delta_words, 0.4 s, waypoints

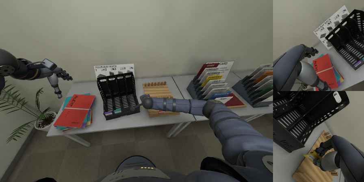R 70 636 412, 23 97 9, -28 -3 96, 3, tips 15 38 125, 23 56 125, 6 56 125, -10 43 56, -22 42 51. L -347 318 308, 0 100 0, 10 0 -99, 96, tips 15 12 123, 21 -106 124, 4 -106 125, -12 -107 122, -28 -104 102. Base. Head -6 49. Camera 1561, 0 75 66, 100 0 0

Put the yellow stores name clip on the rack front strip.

R left 155 up 5 near 16 tipnear 1 cw 1 close 3t501516494i499493498m500493497r500499500l501500500 L right 0 B500500500 E501500
